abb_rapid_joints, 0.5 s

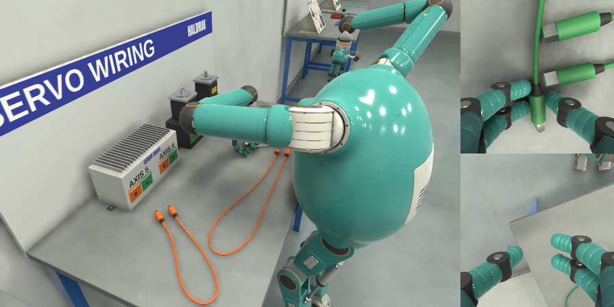R joints 51 131 -50 124 119 -72 -77, 266 -468 195, 1 1 -100, 0 100 1, 27, tips 0 -22 145, 12 21 147, -12 21 147. L joints 84 35 -78 105 80 -86 127, 384 28 17, 0 4 -100, -76 -65 -2, 14, tips 0 17 146, 12 -14 146, -12 -14 146. Torso joints 481. Base. Camera -248 824 699, 55 -61 -57, -75 -66 0
T_ROB_R: MoveAbsJ [51.1,130.6,-50.4,123.6,119.0,-71.5,-77.3], vmax, fine, tool0;
T_ROB_R: g_MoveTo 26.6;
T_ROB_R: Set_thumb [0.0,-22.5,145.4];
T_ROB_R: Set_index [11.5,21.2,146.6];
T_ROB_R: Set_middle [-11.5,21.2,146.6];
T_ROB_L: MoveAbsJ [84.0,35.0,-77.6,104.9,79.6,-86.0,127.4], vmax, fine, tool0;
T_ROB_L: g_MoveTo 13.7;
T_ROB_L: Set_thumb [0.0,16.6,145.7];
T_ROB_L: Set_index [11.5,-14.2,146.1];
T_ROB_L: Set_middle [-11.5,-14.3,146.5];
Set_torso [480.6];
Set_base [0.0,0.0,0.0];

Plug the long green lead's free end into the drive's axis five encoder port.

T_ROB_R: MoveAbsJ [51.1,130.5,-50.3,123.4,119.0,-71.6,-77.2], vmax, fine, tool0;
T_ROB_R: g_MoveTo 26.5;
T_ROB_R: Set_thumb [0.0,-22.4,145.4];
T_ROB_R: Set_index [11.5,21.2,146.9];
T_ROB_R: Set_middle [-11.5,21.2,146.9];
T_ROB_L: MoveAbsJ [83.5,34.6,-78.2,104.1,78.9,-85.7,127.3], vmax, fine, tool0;
T_ROB_L: g_MoveTo 6.7;
T_ROB_L: Set_thumb [0.0,11.7,145.2];
T_ROB_L: Set_index [11.5,-11.4,146.2];
T_ROB_L: Set_middle [-11.5,-14.2,146.6];
Set_base [0.1,-0.1,0.0];
